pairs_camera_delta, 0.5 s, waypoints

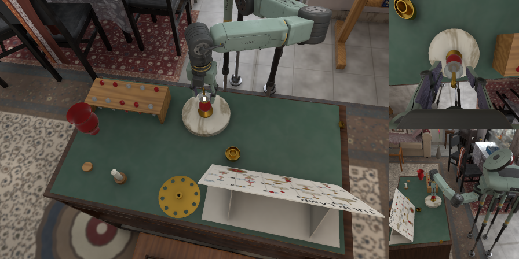R 33 -123 937, 9 48 87, -95 -21 21, 54. Base. Camera 920, -9 -47 -88

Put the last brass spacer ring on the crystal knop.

position x=+7 y=-35 z=-67 rotation rx=+0.0 ry=+0.0 rz=-0.2 grip=-4
